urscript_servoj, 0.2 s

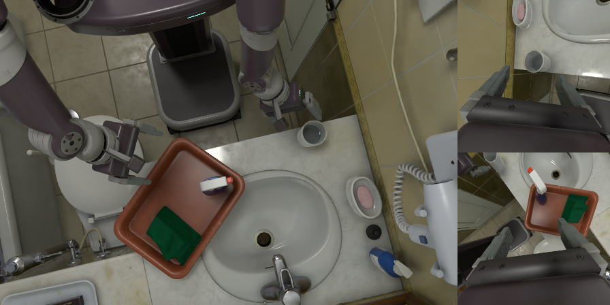R joints -1 4 37 102 45 34 80, 432 -96 333, 18 40 -90, 90 -44 -2, 94. L joints -6 1 83 85 69 -32 102, 403 268 180, 41 46 -79, -9 -84 -54, 94. Torso joints 850. Camera 521 62 1078, -8 1 -100, 23 97 -1
servoj([-0.0144, 0.0731, 0.6371, 1.7859, 0.7828, 0.5918, 1.4019]) # right
rq_move(0) # right
servoj([-0.0963, 0.0202, 1.4411, 1.4790, 1.1978, -0.5661, 1.7737]) # left
rq_move(0) # left
set_torso([0.850])

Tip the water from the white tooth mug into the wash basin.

servoj([-0.0140, 0.0787, 0.6278, 1.7912, 0.7848, 0.5918, 1.3992]) # right
servoj([-0.1643, 0.1318, 1.4582, 1.3642, 1.3043, -0.6591, 2.0449]) # left
